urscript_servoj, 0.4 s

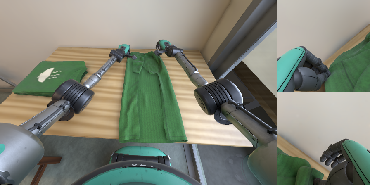R joints 68 5 -31 33 41 -15 -8, 824 -106 846, 53 21 -82, 81 15 56, 37, tips 15 21 124, 21 72 125, 4 73 125, -12 73 122, -27 75 109. L joints 64 6 -37 37 7 -18 26, 814 124 814, 53 -4 -85, -84 14 -53, 0, tips 15 -51 121, 22 -53 126, 4 -46 125, -12 -47 122, -28 -49 109. Torso joints 211. Base. Head 3 46. Camera 149 4 1248, 57 4 -82, 5 -100 -1
servoj([1.1811, 0.0839, -0.5462, 0.5685, 0.7235, -0.2693, -0.1405]) # right
rq_move(158) # right
set_thumb([0.015, 0.021, 0.124]) # right
set_index([0.021, 0.072, 0.125]) # right
set_middle([0.004, 0.073, 0.125]) # right
set_ring([-0.012, 0.073, 0.122]) # right
set_little([-0.027, 0.075, 0.109]) # right
servoj([1.1230, 0.1077, -0.6387, 0.6458, 0.1191, -0.3196, 0.4456]) # left
rq_move(255) # left
set_thumb([0.015, -0.051, 0.121]) # left
set_index([0.022, -0.053, 0.126]) # left
set_middle([0.004, -0.046, 0.125]) # left
set_ring([-0.012, -0.047, 0.122]) # left
set_little([-0.028, -0.049, 0.109]) # left
set_torso([0.211])
set_base([0.000, 0.000, 0.0000])
set_head([0.0507, 0.7981])

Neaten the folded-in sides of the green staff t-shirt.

servoj([1.1908, 0.1078, -0.5174, 0.6698, 0.5948, -0.4519, -0.0172]) # right
rq_move(157) # right
set_thumb([0.015, 0.020, 0.124]) # right
servoj([1.1281, 0.1032, -0.6409, 0.6294, 0.1234, -0.3114, 0.4432]) # left
set_thumb([0.020, -0.082, 0.101]) # left
set_index([0.019, -0.029, 0.114]) # left
set_middle([0.006, -0.035, 0.118]) # left
set_base([0.000, 0.000, -0.0001])
